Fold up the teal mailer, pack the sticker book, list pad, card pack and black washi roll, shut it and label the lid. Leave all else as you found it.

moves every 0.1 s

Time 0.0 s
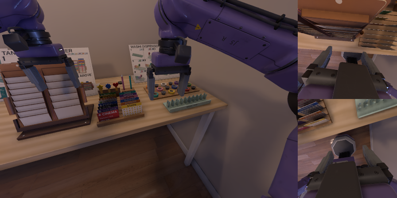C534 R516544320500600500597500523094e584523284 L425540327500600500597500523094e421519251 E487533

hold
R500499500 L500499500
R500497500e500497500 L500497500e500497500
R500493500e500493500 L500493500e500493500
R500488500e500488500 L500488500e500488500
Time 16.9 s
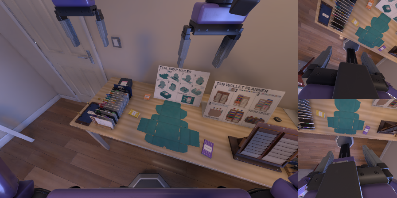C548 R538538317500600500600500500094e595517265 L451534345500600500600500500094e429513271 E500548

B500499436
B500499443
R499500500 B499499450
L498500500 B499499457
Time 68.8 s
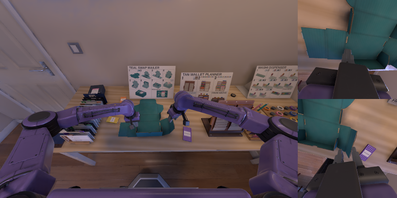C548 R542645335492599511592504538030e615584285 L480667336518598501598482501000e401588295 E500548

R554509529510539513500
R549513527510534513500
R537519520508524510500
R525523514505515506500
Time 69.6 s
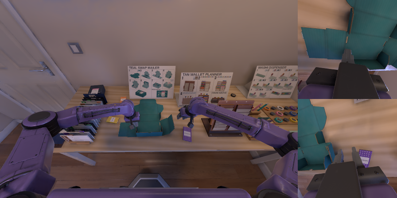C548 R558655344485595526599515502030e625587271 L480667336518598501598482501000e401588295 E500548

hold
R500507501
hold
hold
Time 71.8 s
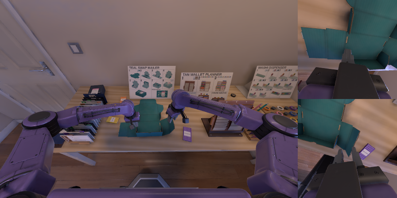C548 R537645332497600501582502557030e612583288 L480667336518598501598482501000e401588295 E500548

R456507475498448497500e471512521
R457510476499447499500e474514517
R456516476501447499500e471518516
R454523477503448499500e469521515
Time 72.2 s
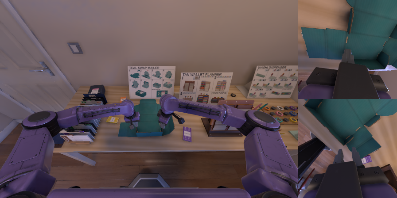C548 R524648325499600500540501591030e603587294 L480667336518598501598482501000e401588295 E500548

R456531479504452499500e471527511
R462537483505459499500e473530507
R473538488504472500500
R483537494503484500500
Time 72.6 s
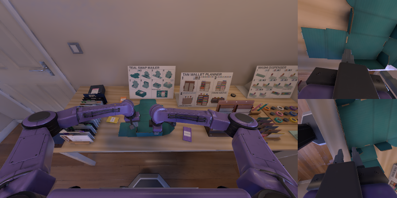C548 R513658320500600504500496600030e595595297 L480667336518598501598482501000e401588295 E500548

R492531498
R496526500
R499521501
R500517502e499511496
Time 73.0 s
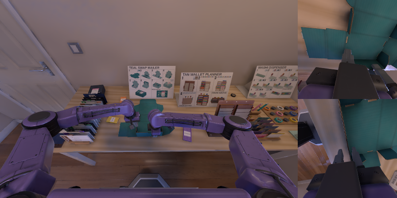C548 R511666319500600505497495600030e592599297 L480667336518598501598482501000e401588295 E500548

R500511502
R500506501500500500470
hold
hold
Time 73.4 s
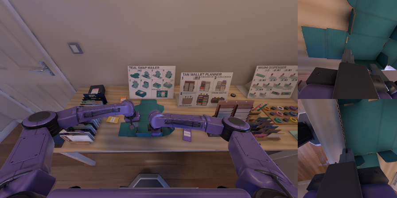C548 R511668319500600505497495600004e592601296 L480667336518598501598482501000e401588295 E500548

hold
hold
R500504500
R500506500
R500507500
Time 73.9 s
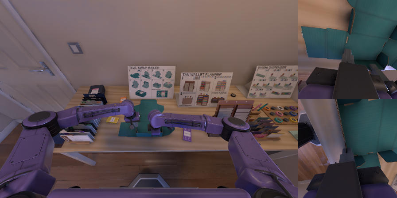C548 R511668320500600504498496600003e592601296 L480667336518598501598482501000e401588295 E500548

hold
hold
hold
L498502500
L496495500
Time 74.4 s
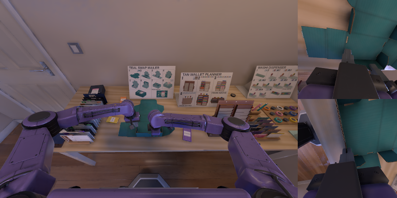C548 R511668320500600504498496600003e592601297 L480667336518598501598482501000e401588295 E500548

L495485500
L495476502
L498476511500499500500e497489500
L500483521e505495504
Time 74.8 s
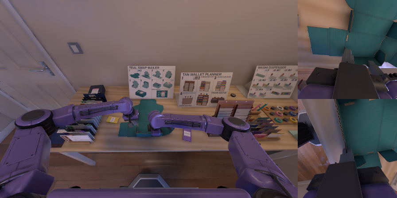C548 R511668319499600505497495600003e592601297 L479660336518598501598482502000e399585295 E500548

L502492535500498500500e514500509
L501497548e522502513
L498500559e527503515
L496501565e533507516
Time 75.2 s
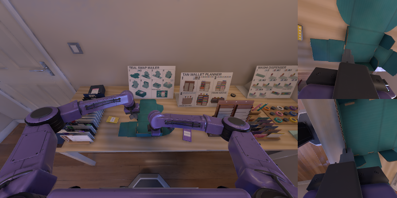C548 R511668319500600505497495600003e592601296 L479659350517598501598483503000e405585298 E500548

L494502563
L494504556
L494510543
L496516530
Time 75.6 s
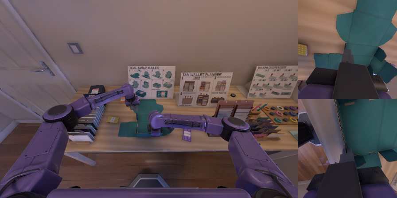C548 R511669319500600505497495600003e592601296 L477661366517598500598483503000e415587302 E500548

L497520519
L499521510
L499519505
L499516503
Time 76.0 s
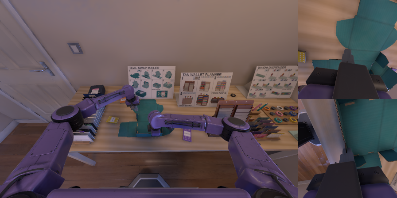C548 R511669319500600505497495600003e592601296 L477666369517598501598483503000e419590303 E500548

hold
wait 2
L500502501
hold
hold
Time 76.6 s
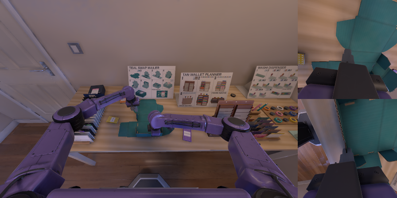C548 R511669319500600505497495600003e592601296 L477668369517598501598483503000e420591303 E500548

hold
hold
L500502503
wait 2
L500502502
hold
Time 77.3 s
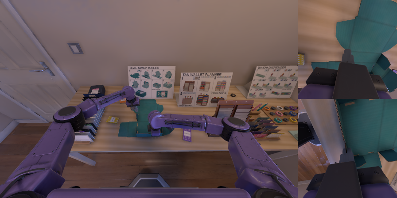C548 R511669319500600505497495600003e592601296 L477668370517598501598483503000e421591304 E500548

hold
L500504500e499505499
L501506498
L501507494
L501504491
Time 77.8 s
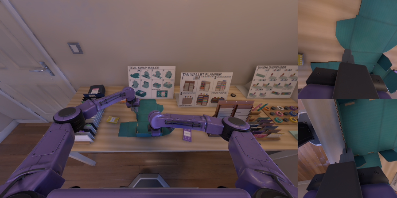C548 R511668319500600505497495600003e592601296 L477669368517598501598483503000e420592303 E500548

L501498488
L500492487
L500488484
L501487480
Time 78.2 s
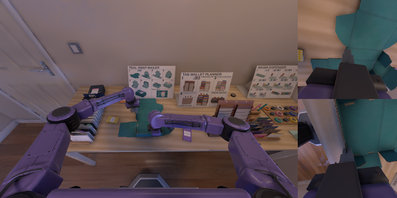C548 R511668319499600505496495600003e592601296 L477666365517598502598483503000e416590302 E500548

L501487476
L501488472e480494493
L501492469
L501496468
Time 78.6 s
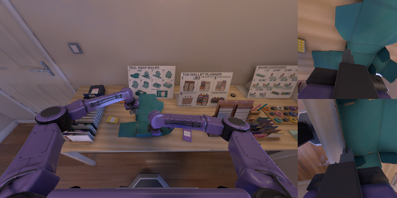C548 R511668319499600505496495600003e592601296 L477661357518598503598482503000e410587300 E500548

L501500469
L501503471
L501505475
L501506479
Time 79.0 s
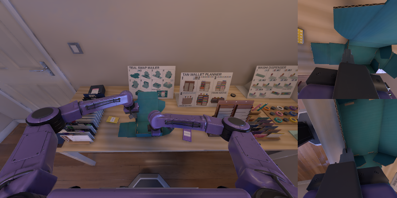C548 R511668319499600505496495600003e592601296 L478661349518598502598482503000e405585298 E500548

L501507481
L500507482e492502495
L500507481e493505495
L500507481
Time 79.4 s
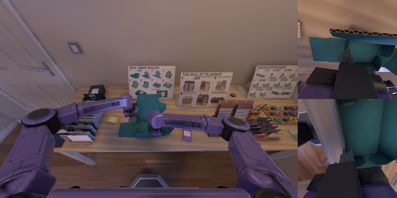C548 R511668319499600505496495600003e592601296 L478662344517598502598482503000e402585297 E500548

L500506486
hold
L500504497
hold
